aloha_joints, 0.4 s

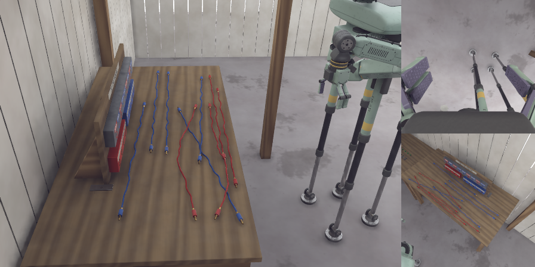R joints -114 109 57 124 -125 -104 -20, 447 224 193, 0 0 -100, 0 -100 0, 120. Torso joints 577. Base. Camera 1430 1301 938, -31 -77 -56, -93 36 1
[-1.994, 1.899, 0.990, 2.172, -2.185, -1.818, -0.356, 1.00, 0.577, 0.000, 0.000, 0.000]

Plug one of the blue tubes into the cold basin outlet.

[-1.992, 1.899, 0.993, 2.170, -2.185, -1.818, -0.356, 1.00, 0.577, 0.065, 0.031, -0.052]
